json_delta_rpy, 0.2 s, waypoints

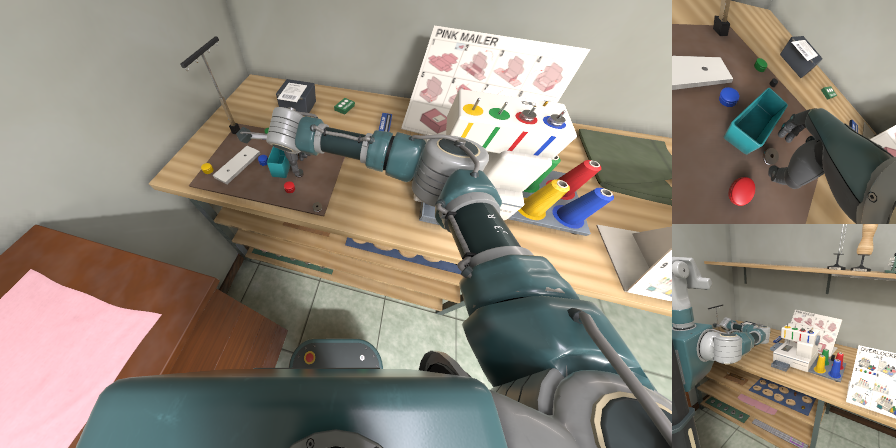R 633 116 49, 0 0 -100, 100 -1 0, 47, tips 15 16 125, 24 78 125, 7 78 126, -10 40 66, -21 39 59. Base. Head 0 59. Camera 122 -1 543, 51 0 -86, 0 -100 0

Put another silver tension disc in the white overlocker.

{"arm": {"position": {"x": -1.0, "y": 0.3, "z": -14.4}, "grip": 0.40, "thumb": {"thumb_x": 0.0, "thumb_y": 5.0, "thumb_z": 0.0}, "index": {"index_x": -1.0, "index_y": -5.0, "index_z": 0.0}, "middle": {"middle_x": 0.0, "middle_y": -5.0, "middle_z": 0.0}, "ring": {"ring_x": -0.1, "ring_y": -0.1, "ring_z": 0.0}, "little": {"little_x": -0.3, "little_y": 0.0, "little_z": -0.6}}, "base": {"forward": -0.1, "left": 0.0, "turn_left": 0.0}}
